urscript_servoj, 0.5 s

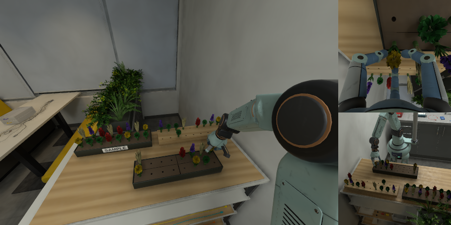R joints 20 11 115 16 30 -91, 457 -140 122, 30 -1 -95, 49 86 14, 34, tips 0 -26 145, 22 13 145, -21 13 145. Torso joints 270. Base. Camera 61 193 660, 83 -16 -54, -19 -98 0
servoj([0.3418, 0.1972, 2.0130, 0.2769, 0.5199, -1.5898])
rq_move(193)
set_thumb([0.000, -0.026, 0.145])
set_index([0.022, 0.013, 0.145])
set_middle([-0.021, 0.013, 0.145])
set_torso([0.270])
set_base([0.000, 0.000, 0.0000])

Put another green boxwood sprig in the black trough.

servoj([0.3420, 0.1978, 2.0138, 0.2783, 0.5191, -1.5908])
rq_move(174)
set_thumb([0.000, -0.031, 0.146])
set_index([0.027, 0.015, 0.147])
set_middle([-0.027, 0.015, 0.147])
